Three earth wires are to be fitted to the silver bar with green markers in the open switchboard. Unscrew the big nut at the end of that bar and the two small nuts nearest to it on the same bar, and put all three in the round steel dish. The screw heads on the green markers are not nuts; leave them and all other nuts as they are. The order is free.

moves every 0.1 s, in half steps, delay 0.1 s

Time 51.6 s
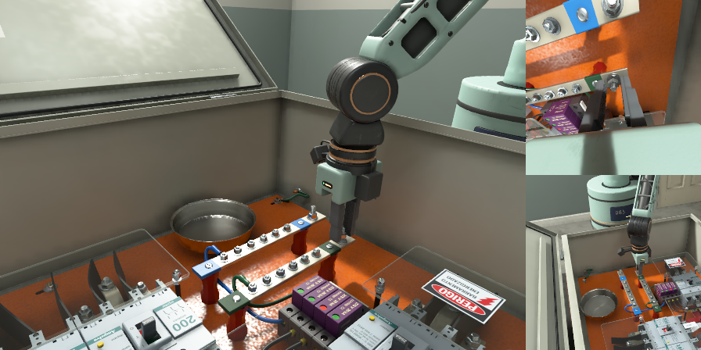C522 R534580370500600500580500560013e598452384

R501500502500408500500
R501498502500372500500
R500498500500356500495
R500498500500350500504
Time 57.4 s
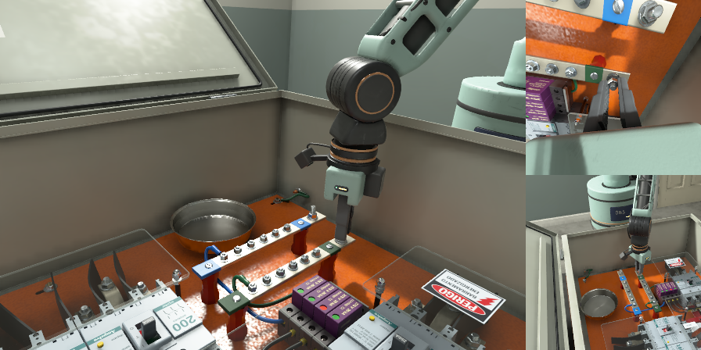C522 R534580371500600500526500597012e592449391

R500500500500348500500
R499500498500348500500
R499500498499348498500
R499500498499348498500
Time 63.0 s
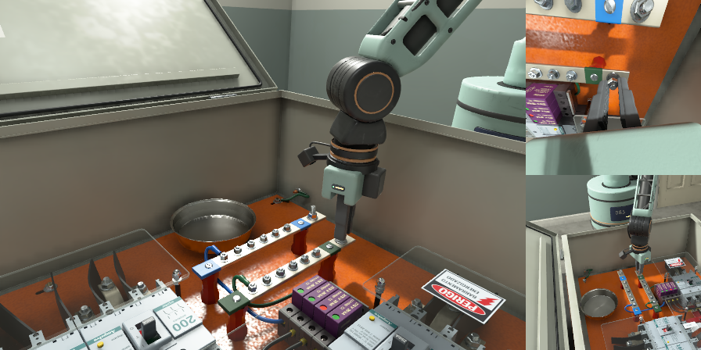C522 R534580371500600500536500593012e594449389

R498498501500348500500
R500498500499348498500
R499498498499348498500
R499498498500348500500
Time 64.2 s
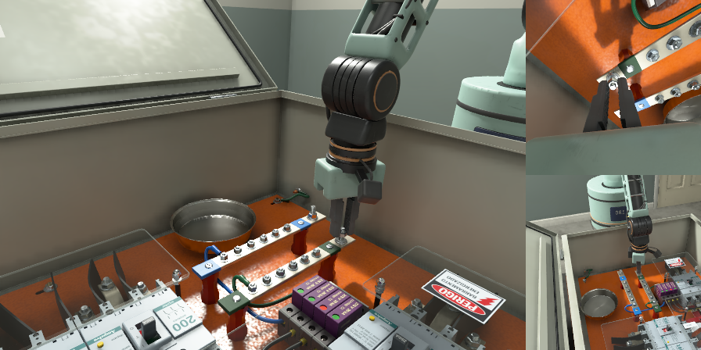C522 R533580371500600500413500450012e577446411

R503498497499348498500
R503498497499348498500
R504498499500368500500
R504498499500404500500
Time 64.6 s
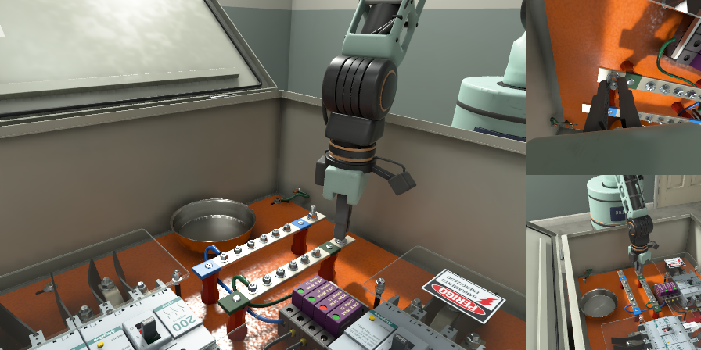C522 R533580371500600500477500403012e572448419

R504498499500444500510
R504498499499474498507
hold
R503500501
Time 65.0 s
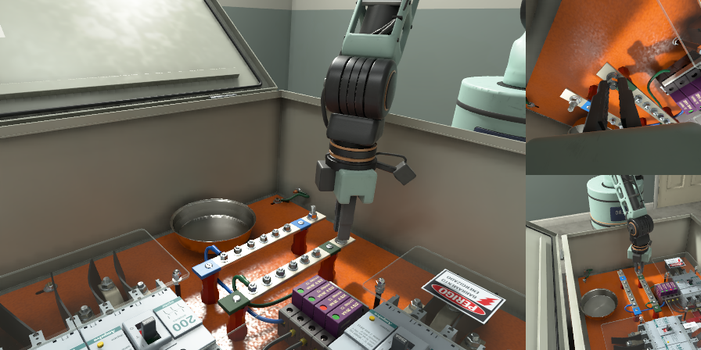C522 R533580370500600500510500401023e571449422

hold
hold
hold
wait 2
R500500500500546500500
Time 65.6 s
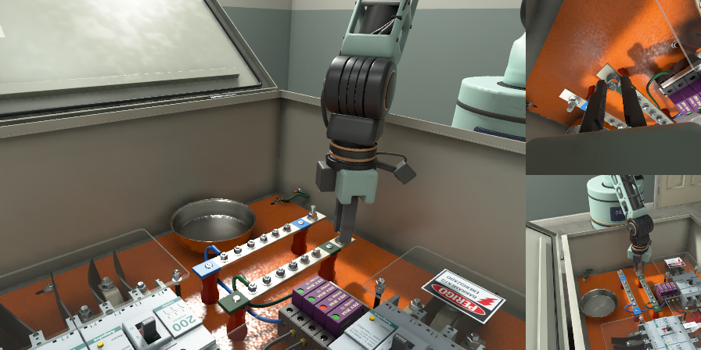C522 R533580371500600500511500401020e571449422

R500500500500592500500
R500498500500630500500
R500498500501646502500
R500498500500650500500
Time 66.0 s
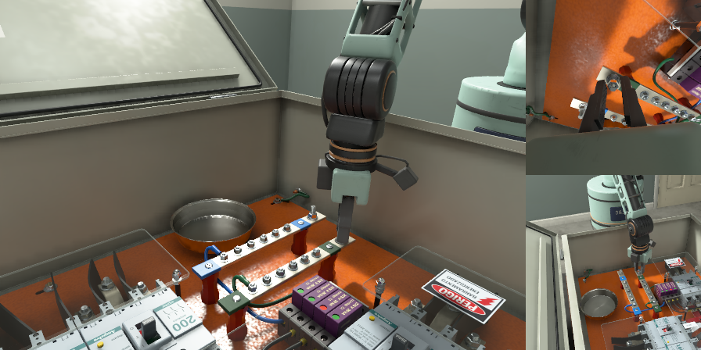C522 R533580370500600500465500406020e574448417

R500498500500652500500
R500498500500652500500
R500498500500652500500
R500500500502652499500
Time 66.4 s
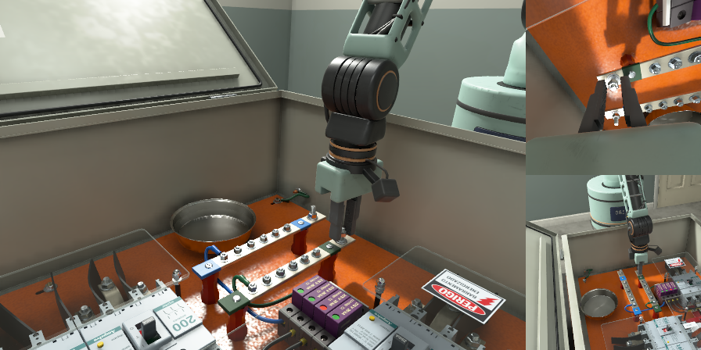C522 R533580371500600500408500461020e579446409

R500500500500652500500
R500498500500652500500
R500498500500652500500e540502445
R500498500500652500500
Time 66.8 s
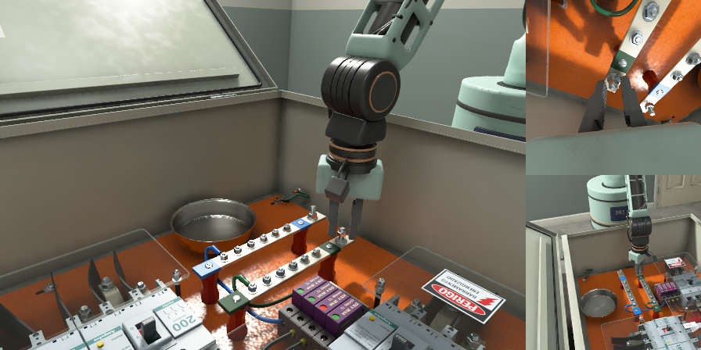C522 R534580370500600500409500542020e584446402

R500500500502652499500
R500500500502652499500
R500498500502652499500
R500498500501652502500
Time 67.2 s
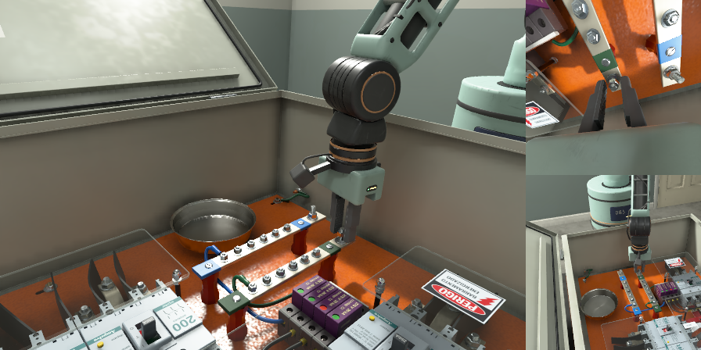C522 R533580371501600500469500595020e590448394

R500498500501650502500
R500500500501650502500
R500498500500646500500
R500498500500614500500
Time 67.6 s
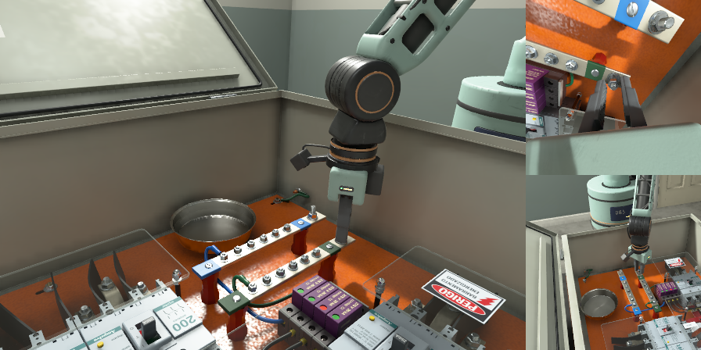C522 R533580371500600500548500588020e596450387

R500498500500576500489
hold
R500500500500506500500
R501500502500456500500
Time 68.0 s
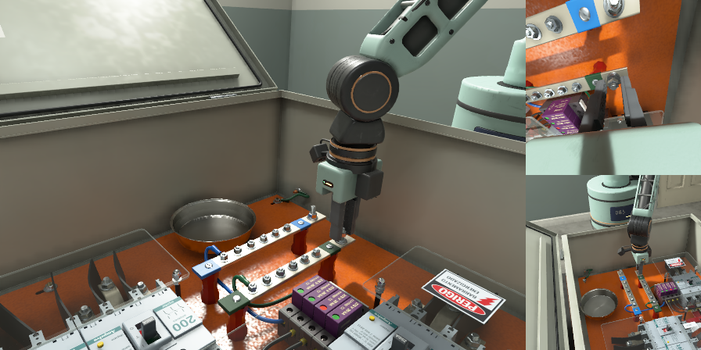C522 R533580370500600500580500560014e598452384

R500500500500408500500
R500498500500372500500
R500498500500356500495
R500498500500350500504
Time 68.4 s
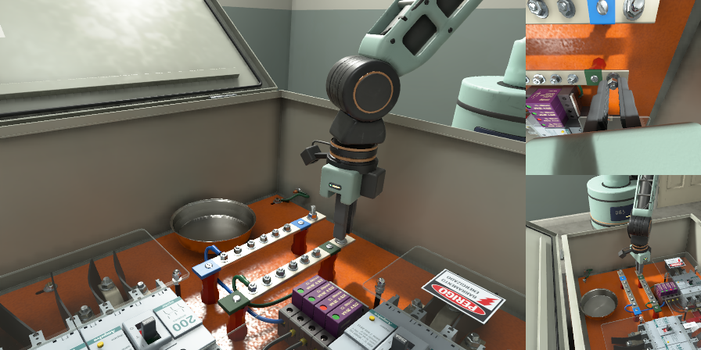C522 R534580371500600500545500589012e594449389

R500498500500350500500e467482544
R500498500498348501500
R499498498499348498500
R499498498499348498500
